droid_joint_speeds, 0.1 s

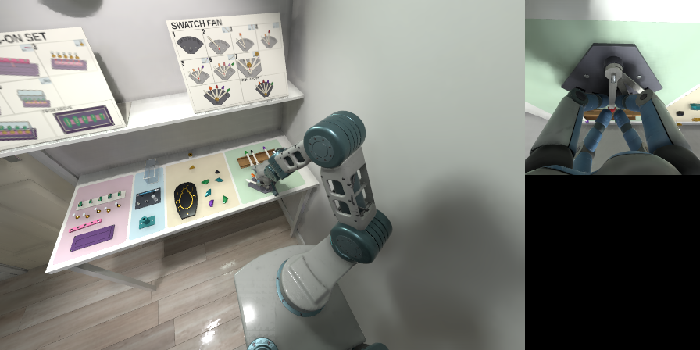R joints 73 -98 29 125 12 -10 -27, 560 -31 37, 61 5 -79, 50 75 43, 18, tips 0 -20 157, 18 0 156, 0 16 155, -14 0 155. Torso joints 540. Base. Camera 13 140 727, 61 -19 -77, -30 -95 0

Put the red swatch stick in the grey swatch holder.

[0.00, 0.00, 0.00, 0.00, 0.00, 0.00, 0.00, 0.87, 0.000, 0.000, 0.000, 0.000, 0.000, 0.000, 0.000, 0.000, 0.000, 0.000, 0.000, 0.000, 0.000, 0.000, 0.000, 0.00]
